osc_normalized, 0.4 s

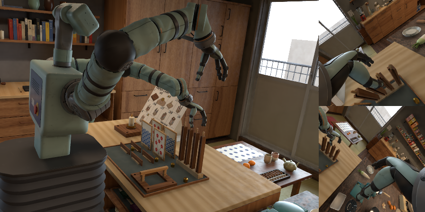R 379 -408 525, 0 0 -100, 100 0 0, 81, tips 13 -10 103, 18 89 104, 3 89 105. L 589 -144 251, -1 -26 -97, -100 0 1, 56, tips 12 -6 104, 18 -74 105, 3 -74 106. Base. Camera -240 -1074 664, 53 81 -27, 85 -53 8

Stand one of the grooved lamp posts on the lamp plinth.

[0.000, 0.000, 0.000, 0.000, 0.000, 0.000, -1.00, 0.000, 0.000, 0.000, 0.000, 0.000, 0.000, 0.000, 0.000, 0.000, 0.000, 0.006, -0.222, 0.005, -0.012, 0.000, -0.11, 0.006, -0.040, -0.002, 0.000, 0.036, 0.000, 0.000, 0.034, -0.003, 0.000, 0.000, 0.000]
